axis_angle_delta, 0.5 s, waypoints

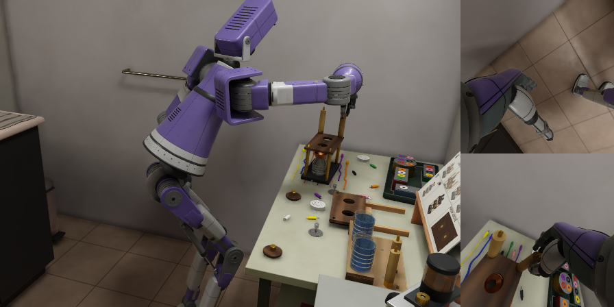R 634 -36 1014, 0 -1 -100, 78 63 -1, 33, tips 14 23 124, 23 70 125, 6 71 125, -10 41 65. L 17 365 485, -53 -61 -59, -30 -52 80, 96, tips 15 12 123, 21 -106 124, 4 -106 125, -13 -107 122. Base. Camera -553 -1482 1512, 38 85 -37, 92 -39 5

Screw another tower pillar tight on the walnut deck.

right position: 0.1 0.0 -0.1; rotation: 0.01 0.00 1.00 49.6; gripper: 3.3; thumb: 0.0 0.0 0.0; index: 0.0 0.0 0.0; middle: 0.0 0.0 0.0; ring: 0.0 0.0 0.0
left position: 0.0 0.0 0.0
